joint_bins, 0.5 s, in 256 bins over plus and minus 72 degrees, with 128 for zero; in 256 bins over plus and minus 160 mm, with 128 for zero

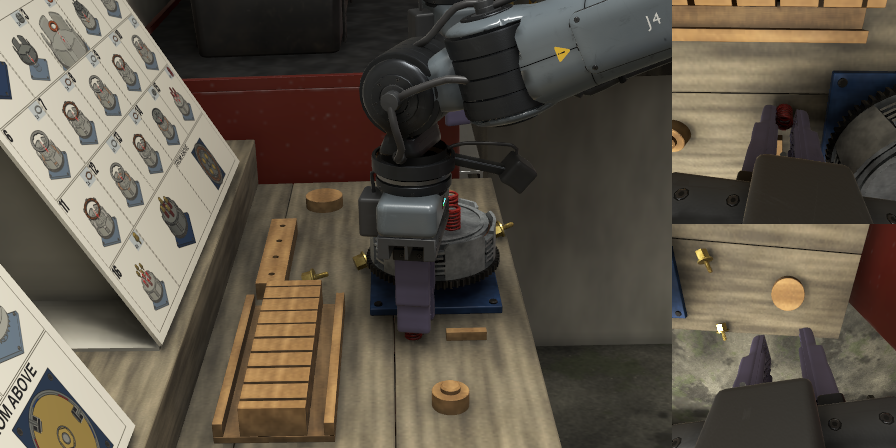R joints -19 3 -8 107 -7 -87 1, 309 -201 120, 0 0 -100, 26 -97 0, 29. L joints -3 1 -24 76 1 -73 13, 360 101 26, 0 0 -100, -17 -98 0, 16. Torso joints 786. Base. Camera 374 922 468, 6 -92 -40, -100 -4 -5

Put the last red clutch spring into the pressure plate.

128 128 128 128 128 128 128 78 125 131 124 152 128 107 127 36 128 128 128 128
